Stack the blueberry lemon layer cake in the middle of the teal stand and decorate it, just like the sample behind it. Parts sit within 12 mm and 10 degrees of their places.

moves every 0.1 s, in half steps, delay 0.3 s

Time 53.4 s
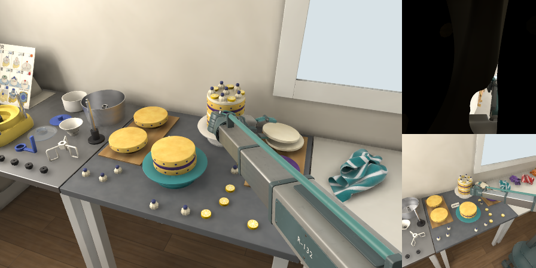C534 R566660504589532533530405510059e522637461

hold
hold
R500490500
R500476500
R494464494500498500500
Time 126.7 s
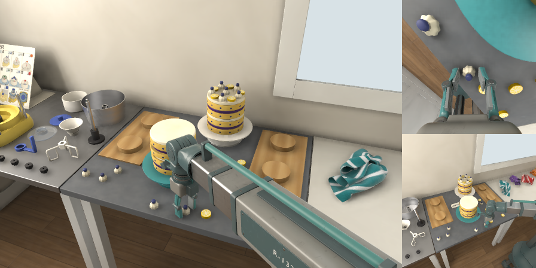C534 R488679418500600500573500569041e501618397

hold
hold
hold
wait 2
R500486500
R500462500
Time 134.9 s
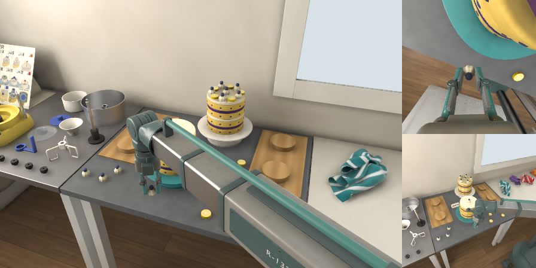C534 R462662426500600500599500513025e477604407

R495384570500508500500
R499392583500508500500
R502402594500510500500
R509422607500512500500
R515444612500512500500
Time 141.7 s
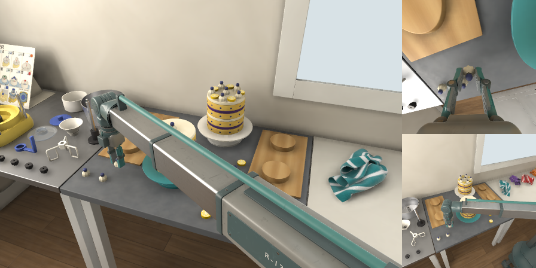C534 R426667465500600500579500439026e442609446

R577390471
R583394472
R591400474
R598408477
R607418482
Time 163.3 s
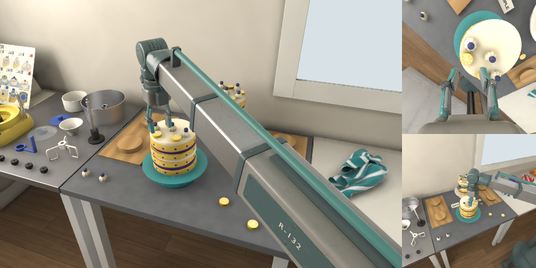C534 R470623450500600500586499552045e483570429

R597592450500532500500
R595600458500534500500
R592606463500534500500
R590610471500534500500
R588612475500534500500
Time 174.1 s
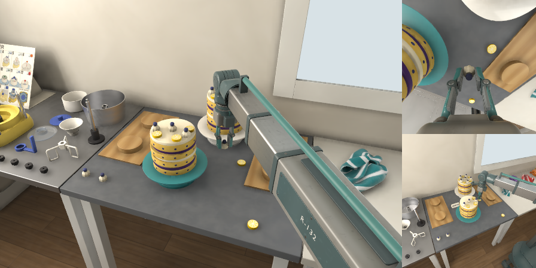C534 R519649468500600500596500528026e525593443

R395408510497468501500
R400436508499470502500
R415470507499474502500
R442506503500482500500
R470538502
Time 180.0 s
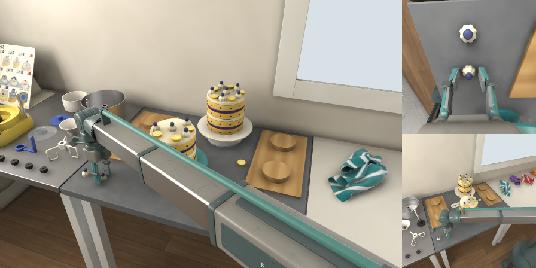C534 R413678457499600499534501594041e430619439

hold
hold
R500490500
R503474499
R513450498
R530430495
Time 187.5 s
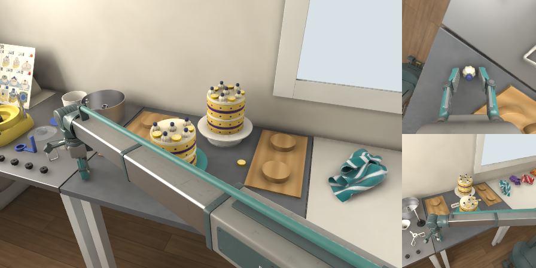C534 R395679463500600500471500596041e412619446

hold
hold
R500490500
R502474501
R514454503
R535436507
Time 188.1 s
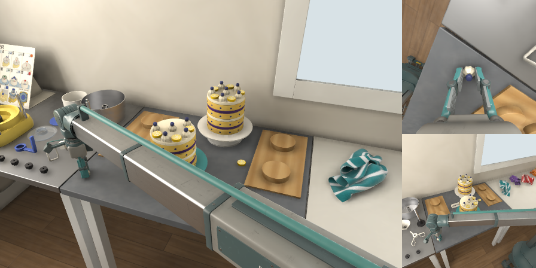C534 R395679463500600500471500596026e412619445

R560422511499502502500
R580410516
R594406519
R602402521500500500500
R605406520
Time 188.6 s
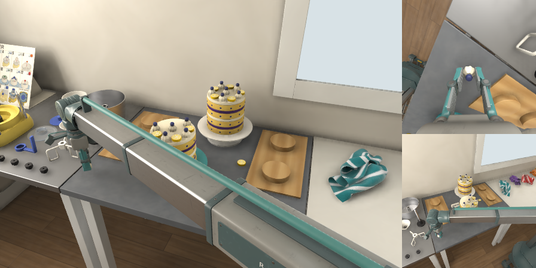C534 R400669464500600500471500596026e417611446

R609406522
R610410520
R613412522
R614414520
R616418521
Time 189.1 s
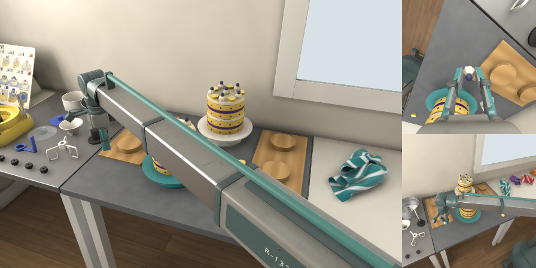C534 R420650468499600500472500596026e437593449

R618422520
R621426519
R626434519
R628444519
R618462517
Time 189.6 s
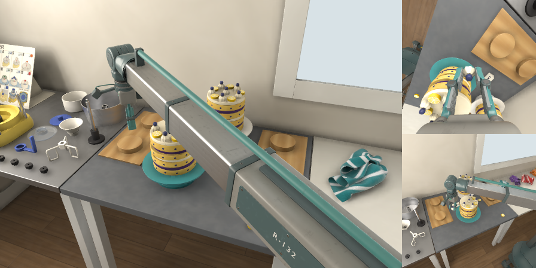C534 R444632472499600500472500596026e458578452

R597486513
R566516508
R535542503
R513552500
R503546499
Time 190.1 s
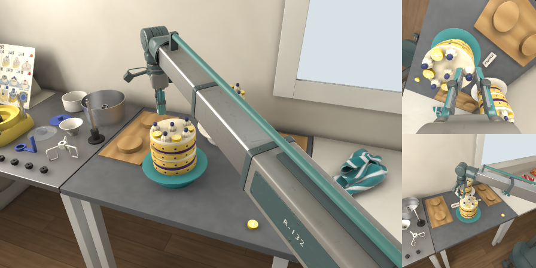C534 R469621476499600500472500596026e481568454

R500532500
hold
hold
hold
hold
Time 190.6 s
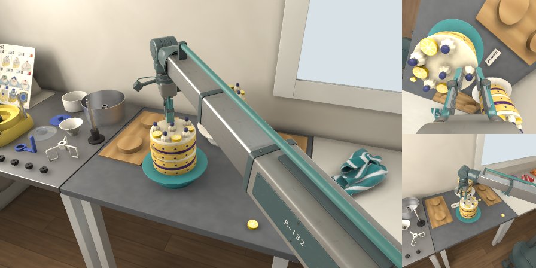C534 R474629476500600500472500596026e485576454

R498500499500502500519
hold
hold
R500500500
hold
hold
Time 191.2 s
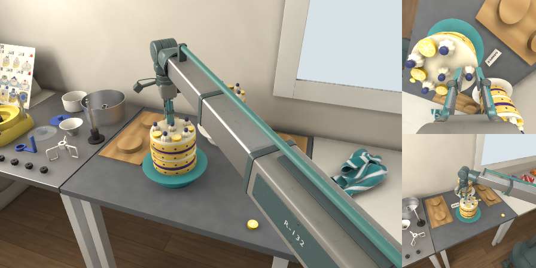C534 R473630476500600500473500596029e485577454

R500496500
R500480500
R502462501
R513450498
R530448495
R564460491500504500500
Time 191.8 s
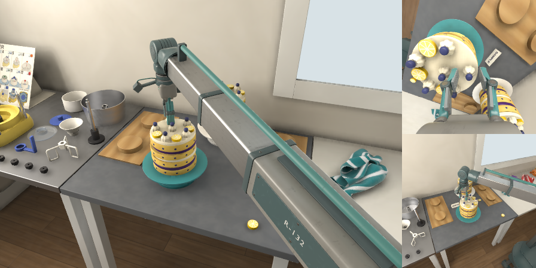C534 R473630476500600500473500596045e485576454

R595478487500508500500
R616506487500514500500
R621532490498518499500
R616558494498522499500
R610576497498526499500
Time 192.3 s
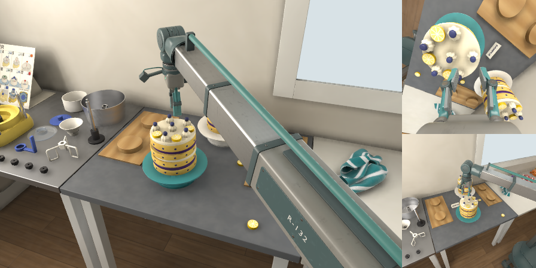C534 R482621475500600500474500597045e492568452

R604590501500530500500
R597596504500532500500
R593600509500532500500
R590602510500532500500
R589604511501534498500
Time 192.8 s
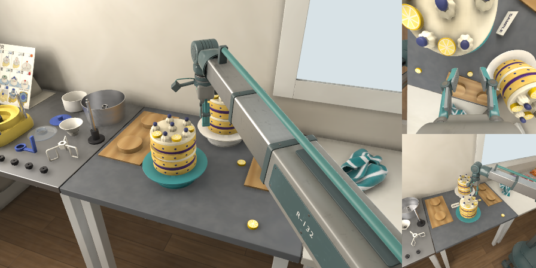C534 R506632473500600499490501600045e514578450

R586604512501536498500
R586602514501536498500
R583596515500534500500
R568580513500528500500
R552560509500522500500
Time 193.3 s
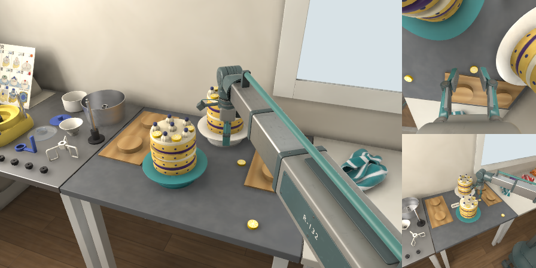C534 R525653475499600500514501599045e530597451

R528534506501514498500
R514516503
hold
hold
hold
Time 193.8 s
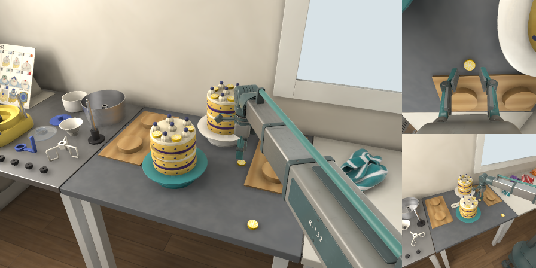C534 R538669478499600500533501594045e542610453

R499522497
R499544497500498500500
R499554497
R498550499
R498532499
R500516500
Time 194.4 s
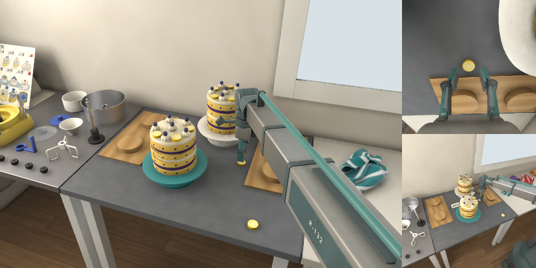C534 R538673477500600500534500594045e542613453

hold
hold
hold
R500500500500500500485
hold
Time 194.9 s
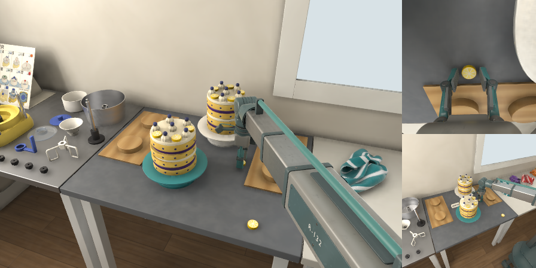C534 R538679477500600500534500594045e542619453

hold
hold
R500496500
R498482499
R495462502
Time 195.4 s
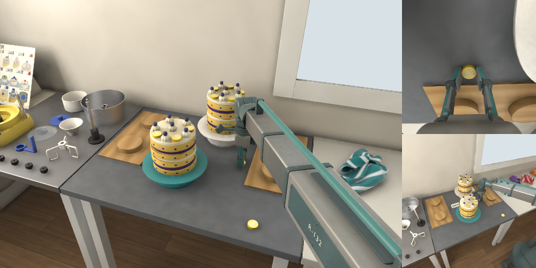C534 R538679477500600500534500594031e542619453

R481436506
R465414511
R448398513
R436388514
R427384513
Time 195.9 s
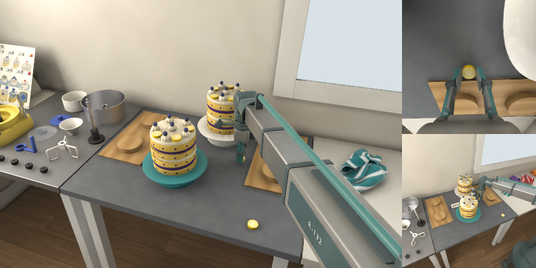C534 R537672478500600500534500594030e541615453

R421384512
R417388510
R414390508
R409394506
R404398501
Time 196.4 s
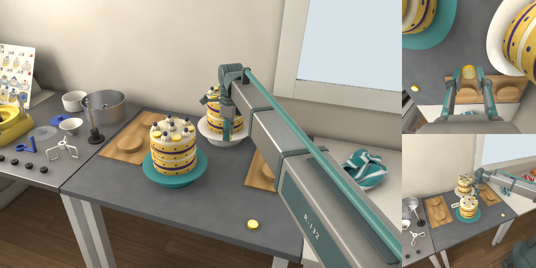C534 R523649481500600500534500594030e530595456

R398406496
R394416491
R387434483
R386454476
R402486471
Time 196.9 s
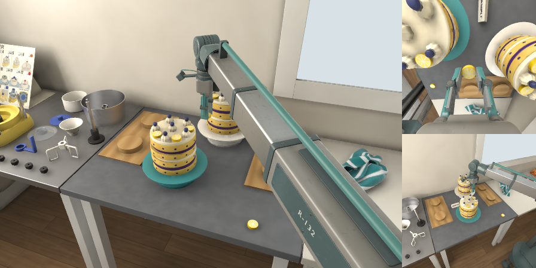C534 R503628481500600500534500594030e513576458

R426514472
R460540481
R482554491
R495552497
R498540499
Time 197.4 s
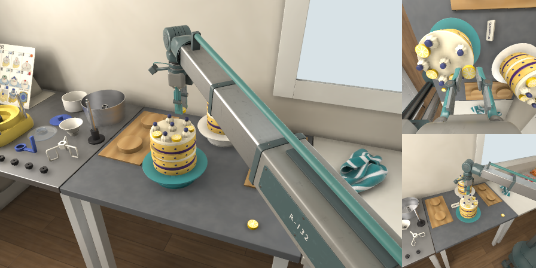C534 R483622477500600500534500594030e494569455

R500522500
hold
R500504500
hold
hold
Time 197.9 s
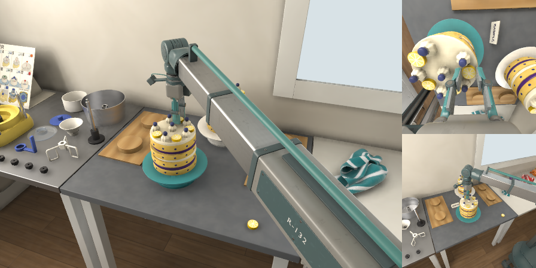C534 R482630476500600500534500594030e492576453

R500500500500500500515
hold
hold
hold
hold
hold
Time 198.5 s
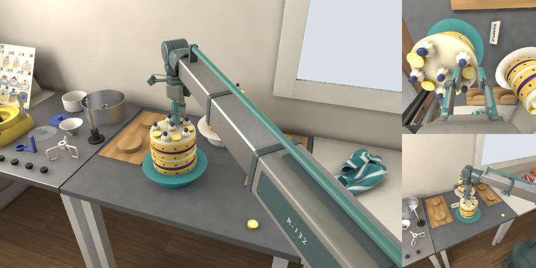C534 R482631476500600500534500594038e492577453

R500498500
R500482500
R500464500
R506454497500498500500
R519454490500496500500
R546464473500492500500
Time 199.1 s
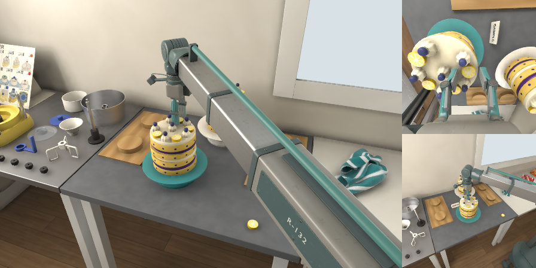C534 R482629476500600500534500594045e492576453

R573476453498490499500
R592498434498490499500
R599516421498492499500
R593538416500494500500
R586552412500494500500
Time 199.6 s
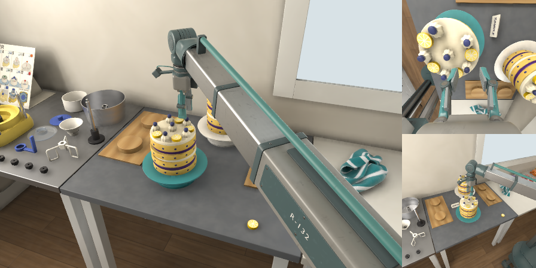C534 R490622471500600500529500596045e498569450

R577564412
R570572411500494500500
R566578410
R561580410498496499500
R559582411498496499500
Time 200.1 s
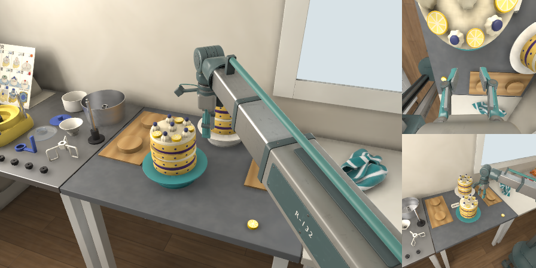C534 R508631453500600499525501597045e515576432

R556582412500496500500
R555582409500496500500
R556580408
R557578406501496498500
R557576406
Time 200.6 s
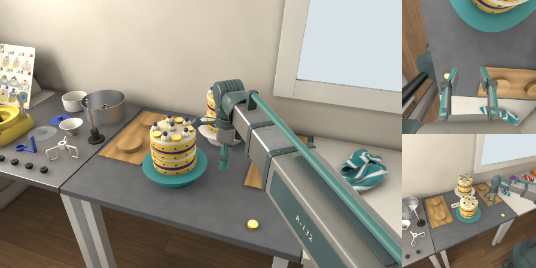C534 R520648434500600499522501598045e527591413

R560570405503496499500
R559564407
R551550421
R542534438500498500500
R526518464
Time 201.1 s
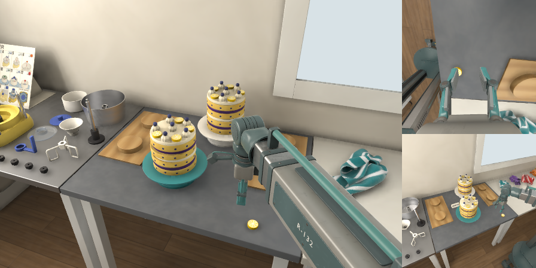C534 R532664415500600500520500598045e538604393

hold
hold
hold
R500524500
R498546499
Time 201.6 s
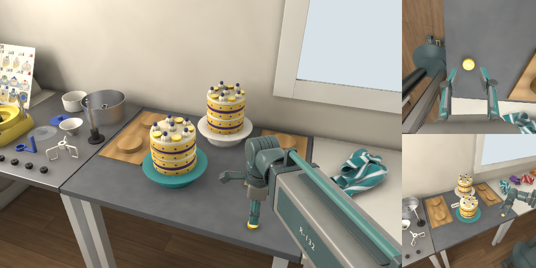C534 R539670405500600501519499598045e545610380

R498556499
R500550500
R500532500
hold
hold
hold
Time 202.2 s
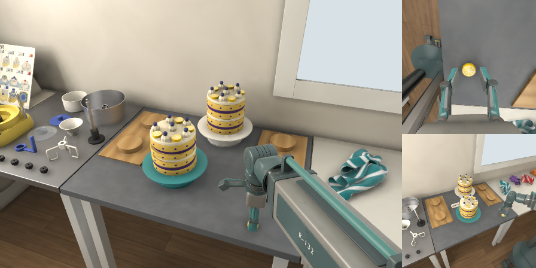C534 R539677405500600500519500598045e545616381

hold
R500500500498500499484
hold
hold
hold
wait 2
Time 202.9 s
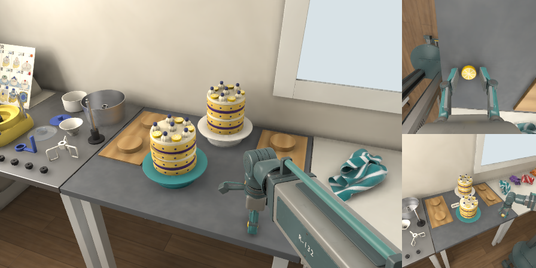C534 R539679405500600500519500598045e545617381

R500492500
R500476500
R492456507502496501500
R480438516501490503500
R464420533501482503500
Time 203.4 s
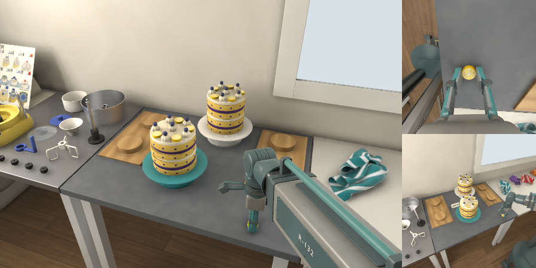C534 R539679405501600500519500598030e544617381

R449406545499474502500
R438398557500466500500
R430396563500462500500
R426396567502460501500
R425398569501460503500
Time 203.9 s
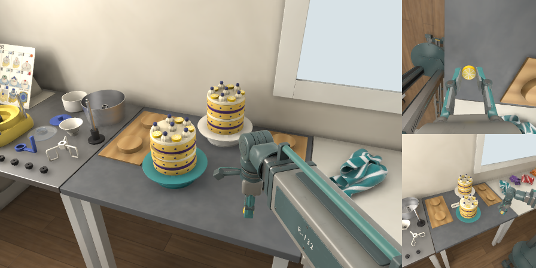C534 R534666409499600500510500599030e541607385

R421402571501460503500
R418406574501460503500
R414410576500458500500
R413414578500458500500
R412420580500458500500
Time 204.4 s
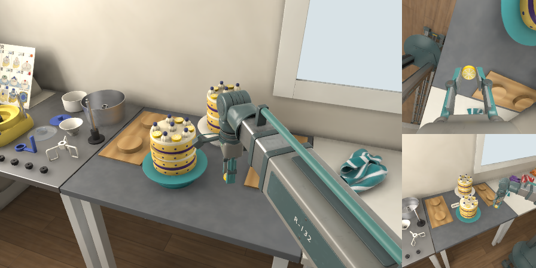C534 R519644423499600500483499598030e528590399

R410426584500460500500
R405434585500460500500
R403440589500460500500
R400452590500460500500
R398464593500462500500
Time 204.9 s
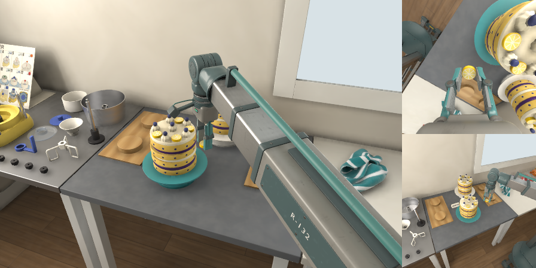C534 R501627439499600500454499589030e512574416

R398482593500464500500
R396500594501466498500
R407520584501470498500
R426534567501478498500
R451548544500486500500
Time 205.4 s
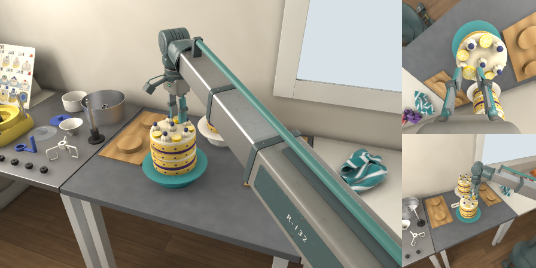C534 R481617458499600499432500573030e492565437

R474558523500492500500
R491556509
R499548502
R501530498
R501516498
